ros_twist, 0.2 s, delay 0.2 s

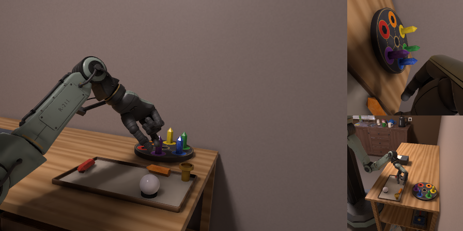R 666 -32 894, 12 -61 -79, 99 17 2, 12, tips 19 34 149, 21 78 150, 8 52 90, -14 48 79. Base. Camera 104 -469 1098, 82 54 -16, 56 -83 7

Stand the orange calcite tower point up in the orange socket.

twist: {linear: {x: 0.011, y: -0.033, z: -0.098}, angular: {x: 0.00, y: 0.00, z: 0.00}}
gripper: {position: 0.012}
thumb: {thumb_x: 0.000, thumb_y: 0.000, thumb_z: 0.000}
index: {index_x: 0.000, index_y: 0.000, index_z: 0.000}
middle: {middle_x: 0.000, middle_y: 0.000, middle_z: 0.000}
ring: {ring_x: 0.000, ring_y: 0.000, ring_z: 0.000}
cmd_vel: {linear: {x: 0.000, y: 0.000}, angular: {z: 0.00}}
